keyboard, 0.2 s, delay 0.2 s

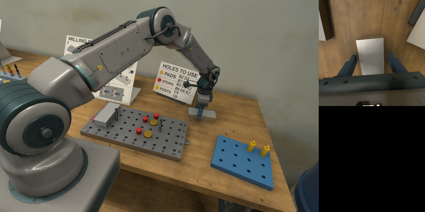R 246 526 708, 0 100 1, 12 -1 99, 74. Base. Camera 552, 5 58 81, 100 -9 0

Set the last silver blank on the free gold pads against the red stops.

> x33
